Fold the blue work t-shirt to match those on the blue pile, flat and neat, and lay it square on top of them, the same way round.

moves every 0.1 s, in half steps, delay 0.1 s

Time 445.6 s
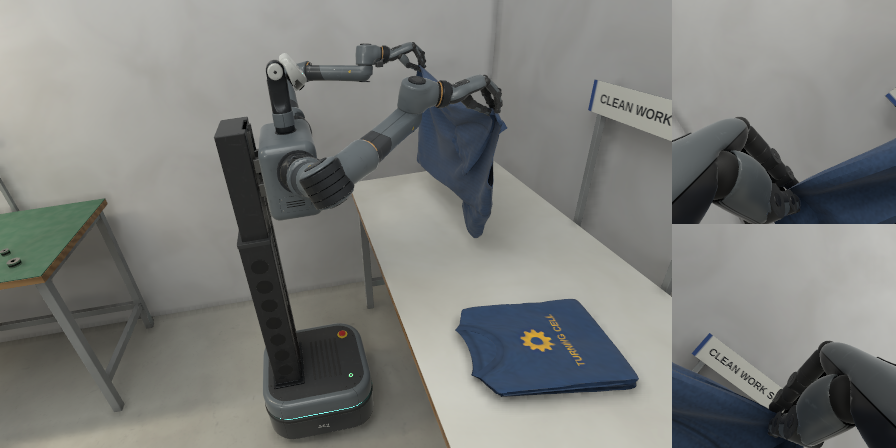C530 R596574514570571509570429510001t516535625i524552625m506553626r487548622e489585440 L577571659570571509430571491000t516465624i524450625m506448625r487452621e440570675

hold
hold
R490502499 L490502499
R480506497 L480506499
R475508494 L474506498
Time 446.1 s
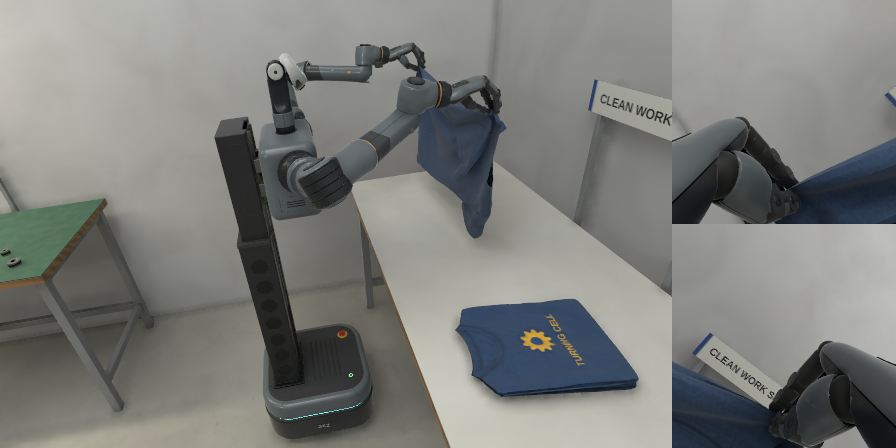C530 R595575514570571509570429510001t516536625i524552625m506553626r487548622e488584440 L576572659570571509430571491000t516465624i524450625m506448625r487452621e439570674

R475508494 L474508498
R477510495 L476510497
R480512495 L480512499
R482512495 L484514500
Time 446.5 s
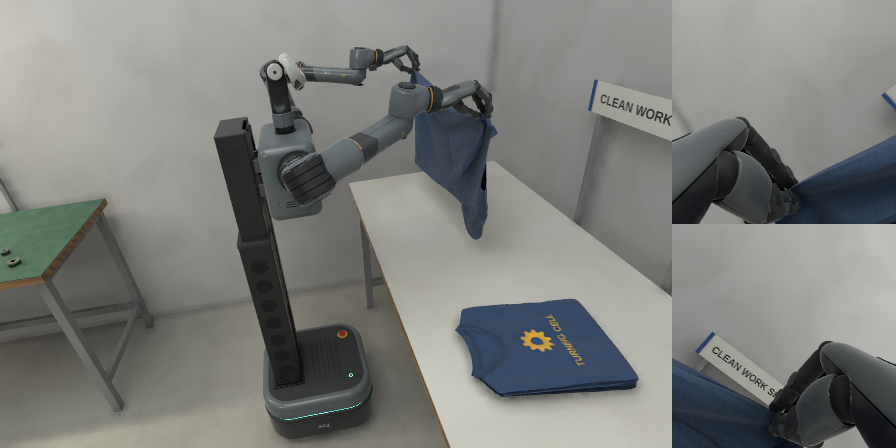C530 R589577513570571509570429510001t516536625i524552625m506553626r487548622e481581440 L571574658570570509430571491000t516465624i524450625m506448625r487452621e433568672

R484512496 L484514500
R486514496 L486514500
R490516497 L490514499
R496518499 L496516499500500502500
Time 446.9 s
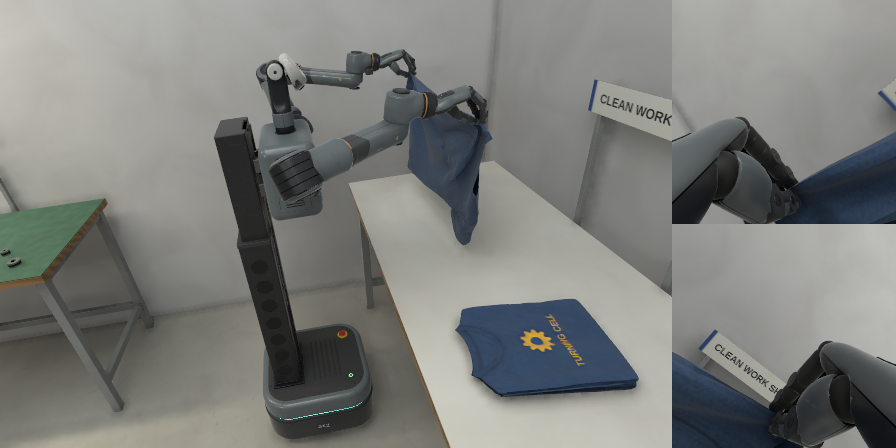C530 R586580512570571509570429510001t516536625i524552625m506553626r487548622e474579440 L567577658570570509430571491000t516465624i524450625m506448625r487452621e429569670

R502518500 L502518502
R508518499502500502500 L508520503500500502500
R512520500499500504500 L512518502499500504500
R518522501499500504500 L518520505
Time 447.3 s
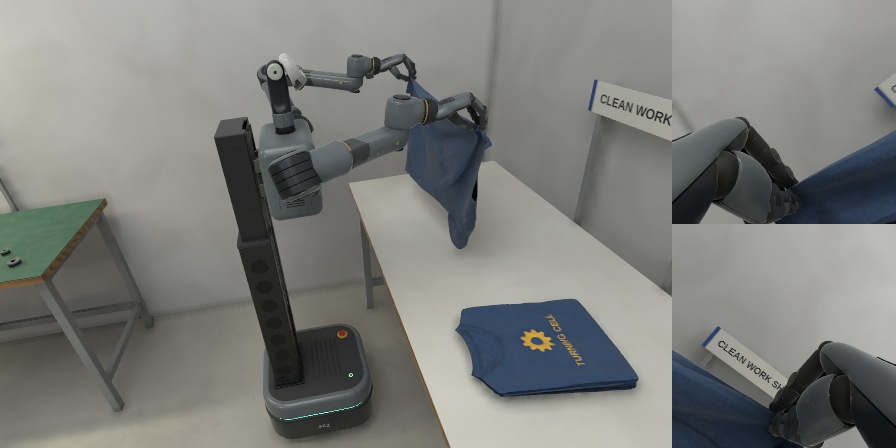C530 R587584512569571509571430509001t516535625i524552625m506553626r487548622e474579440 L568581659569572509429570491000t516465624i524450625m506448625r487452621e429570671

R520522501 L520520503500500502500
R522524503499500504500 L522522503499500504500
R524524503 L524522503499500504500
R526522504499500504500 L525522506499500504500
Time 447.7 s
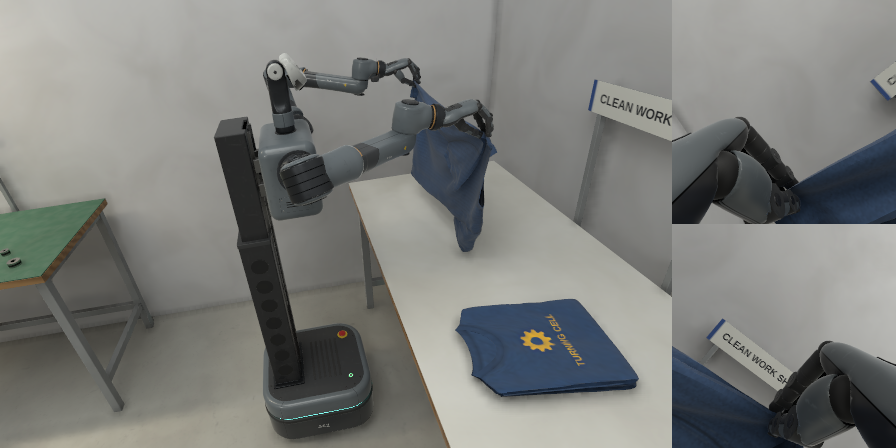C530 R592589513567574509573432510001t516535625i524552625m506553626r487548622e479581440 L573586659567574509427568491000t516465624i524450625m506448625r487452621e434572675

R528524504499500504500 L529522506499500504500
R532524505499500504500 L534524505499500504500
R536524505499500504500 L536524505499500504500
R540526506499498504500 L538524505499500504500
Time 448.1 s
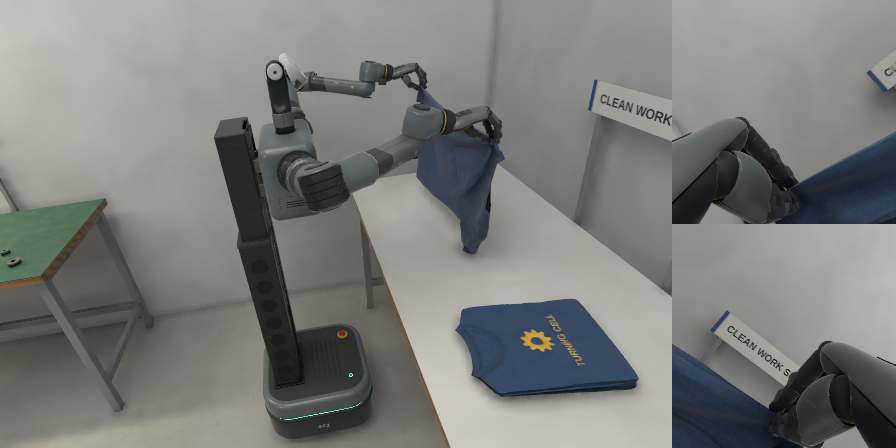C530 R599595514565576509575435510001t516535625i524552625m506553626r487548622e487586439 L579591660565576508425565490000t516465624i524450625m506448625r487452621e443578680

R540526506499500504500 L540524506499500504500
R542526506499500504500 L542526504499500504500
R544526506499500504500 L544526504499500504500
R544528506499500504500 L546528507499500504500
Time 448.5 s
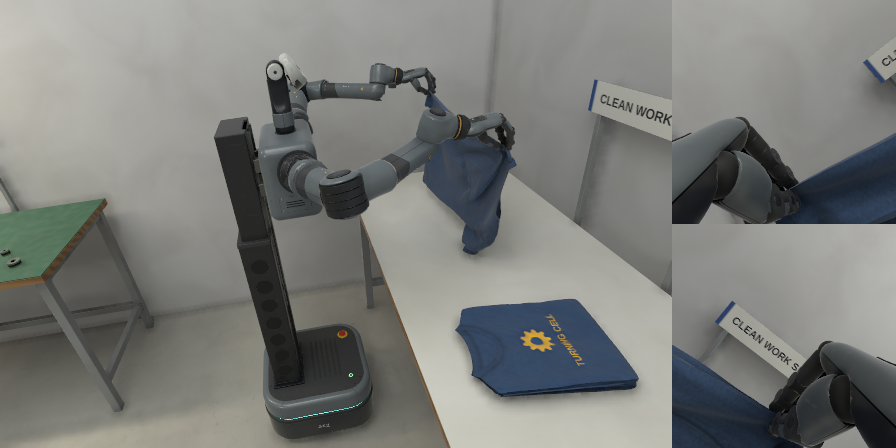C530 R608601515562578509577437511001t516535625i524552625m506553626r487548622e497592441 L588597662562578507422562490000t516465624i524450625m506448625r487452621e454590685

R544528506497500504500e540520516 L546528507501498504500
R544528506499500504500e538518518 L544530504501498504500
R543528508499500504500 L544530504499500504500
R544532506499500504500 L544532506499500504500
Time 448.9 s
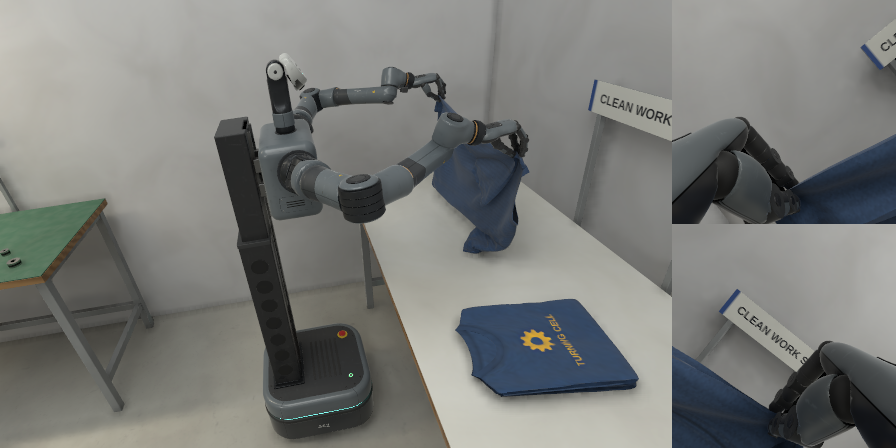C530 R618608516559580508580440511001t516535625i524552625m506553626r487548622e506597444 L599604663559581508420559490000t516465624i524450625m506448625r487452621e466600687

R544534506499500504500 L544534506499500504500
R546538507499500506500 L546536505499500504500
R548538507499500506500 L548538505499500504500
R548538507499500504500 L549540507499500506500
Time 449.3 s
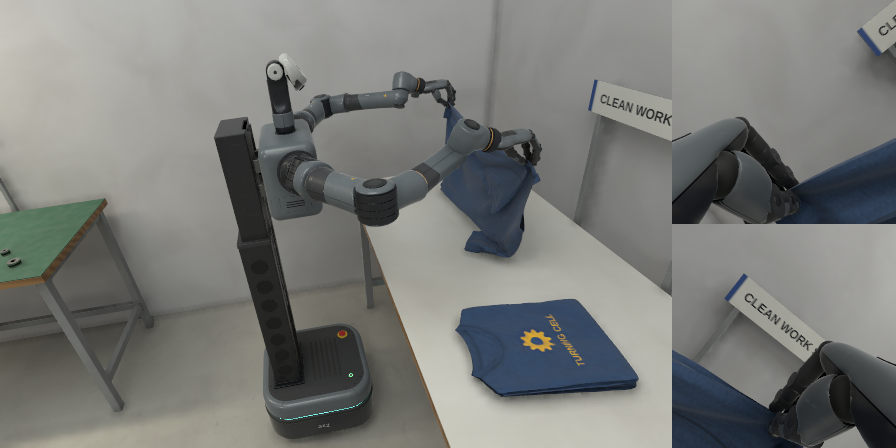C530 R628616517555583508582444511001t516535625i524552625m506553626r487548622e515603449 L609612664555583507418556489000t516465624i524450625m506448625r487452621e476607685

R548540507499500504500 L549538507499500506500
R548538507499500506500 L546538507499500504500
R546536507 L544538506499500504500
R542536506499500504500e530514531 L544538506499500504500
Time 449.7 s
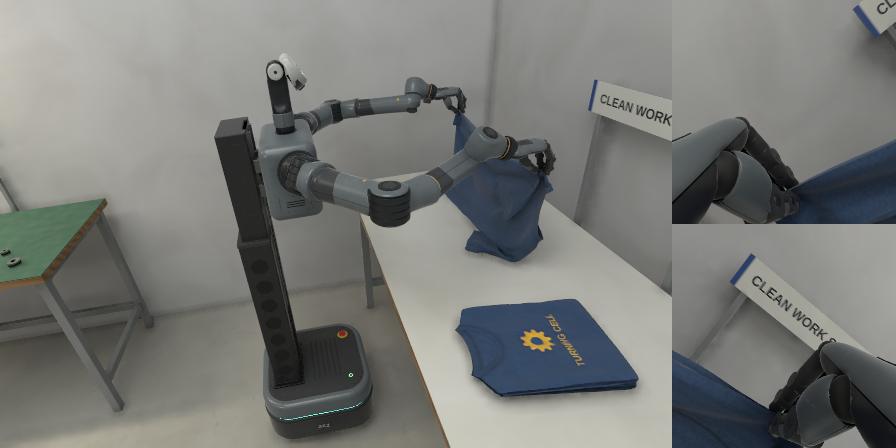C530 R639625519552585508585448512001t516535625i524552625m506553626r487548622e522608455 L620621666552585506415552489000t516465624i524450625m506448625r487452621e487612681

R540536504497500506500e526506530 L542534504499500504500
R538532505 L538532505501500504500
R534530505500500502500 L534530505501500504500
R530528504499500504500 L530528504
